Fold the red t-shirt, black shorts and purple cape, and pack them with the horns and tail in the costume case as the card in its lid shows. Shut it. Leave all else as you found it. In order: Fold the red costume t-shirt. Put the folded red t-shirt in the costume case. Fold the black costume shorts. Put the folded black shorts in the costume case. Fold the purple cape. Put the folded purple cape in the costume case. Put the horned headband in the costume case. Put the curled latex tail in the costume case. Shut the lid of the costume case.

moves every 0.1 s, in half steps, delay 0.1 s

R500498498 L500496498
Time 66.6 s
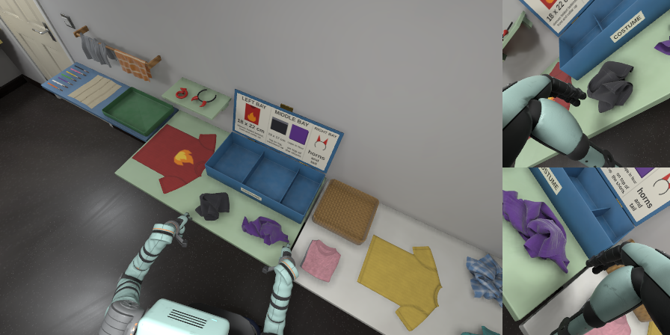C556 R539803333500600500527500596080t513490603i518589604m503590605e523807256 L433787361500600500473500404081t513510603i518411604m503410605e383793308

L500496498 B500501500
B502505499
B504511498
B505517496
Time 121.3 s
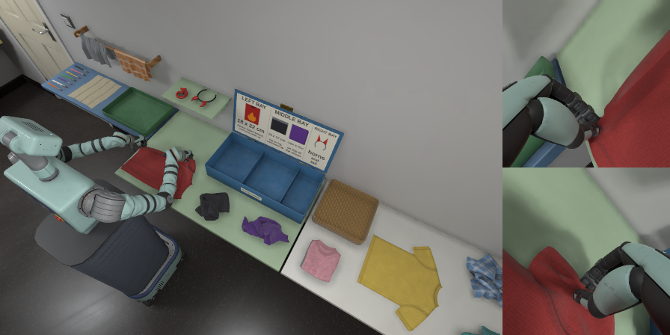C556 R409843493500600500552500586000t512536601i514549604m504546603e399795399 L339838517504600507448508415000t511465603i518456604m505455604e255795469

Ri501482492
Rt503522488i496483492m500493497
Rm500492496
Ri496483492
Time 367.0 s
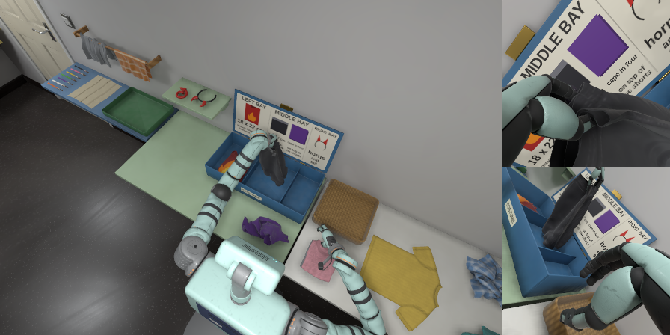C556 R580789352494593537486463592043t512511604i518568606m503567606e616789255 L531768459506599509449511415000t517455600i518442604m504451606e471768394

L511502517498496502500
L514506523498494502500
L518512525498492500500
L514516521500492500500
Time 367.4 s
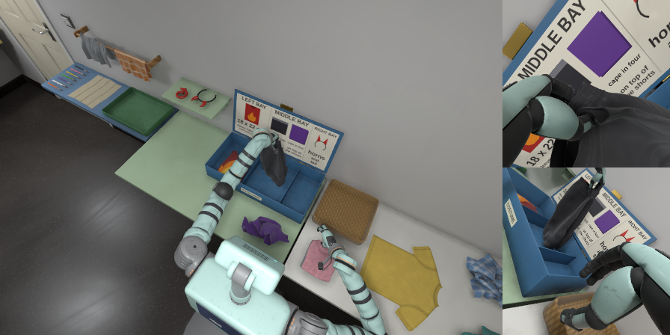C556 R580789352494593537486463592043t512511604i518568606m503567606e616789255 L533770463504600508451509413000t517455600i518442604m504451606e474764394

L507518513502494500500
L500520502
L494524494502500498500
L491526485504500496500
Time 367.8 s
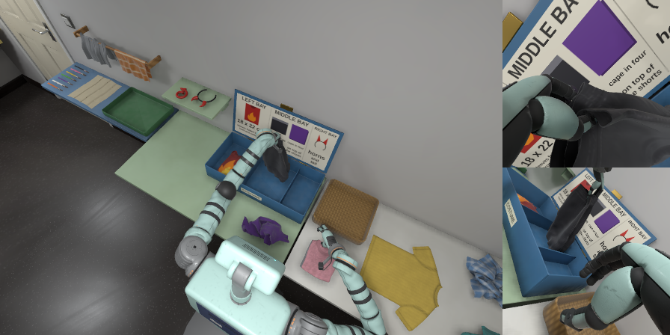C556 R580789352494593537486463592043t512511604i518568606m503567606e616789255 L536775466504600508455509411000t517455600i518442604m504451606e476762393

L487528481504500496500
L486526479504500498500
L486522479504500498500
L484520477504500498500
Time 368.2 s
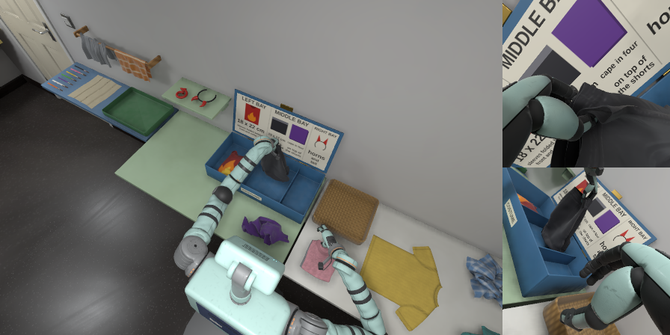C556 R580789352494593537486463592043t512511604i518568606m503567606e616789255 L533782463506599512455513412000t517455600i518442604m504451606e470775392

L484520475502500498500
L484518475502500498500
L484518475502502498500
L482518473502502498500
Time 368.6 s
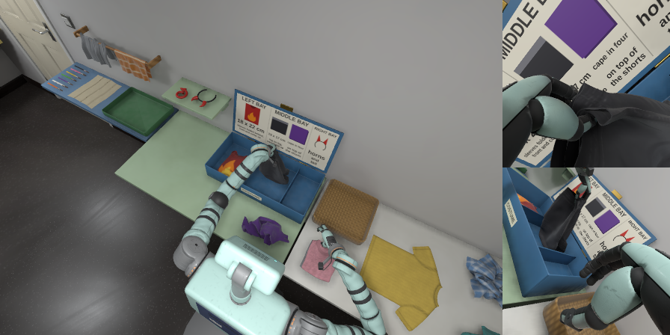C556 R580789352494593537486463592043t512511604i518568606m503567606e616789255 L531786458507599514455516412000t517455600i518442604m504451606e466782391

L482516471504500498500
L482514471504500498500
L482516473502502498500
L482516473502502498500
